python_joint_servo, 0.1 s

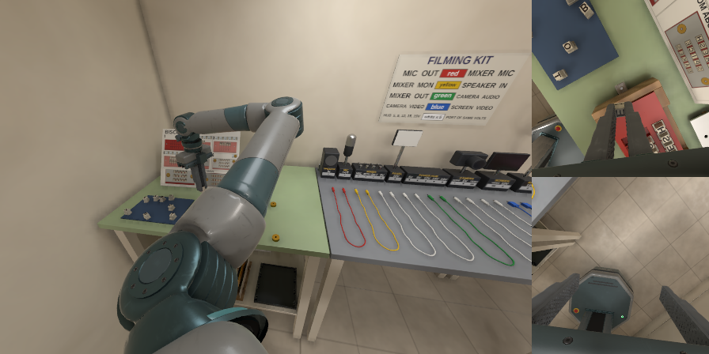R joints 117 29 -90 107 -63 95 -101, 514 -96 257, 0 0 -100, 0 -100 0, 128. L joints 110 32 84 105 75 81 -16, 177 748 112, 0 1 -100, 85 52 0, 15. Torso joints 617. Base. Head 60 31. Camera 100 80 526, 43 74 -51, 86 -50 0
right.servo_j([2.051, 0.507, -1.579, 1.863, -1.105, 1.661, -1.765])
right.gripper.move(0.128)
left.servo_j([1.916, 0.552, 1.460, 1.841, 1.317, 1.415, -0.275])
left.gripper.move(0.015)
torso.move(0.617)
base.move(0.000, 0.000, 0.000)
head.move(1.045, 0.535)

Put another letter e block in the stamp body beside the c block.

right.servo_j([2.051, 0.507, -1.579, 1.864, -1.104, 1.661, -1.763])
left.servo_j([1.856, 0.426, 1.488, 1.896, 1.337, 1.456, 0.067])
left.gripper.move(0.000)
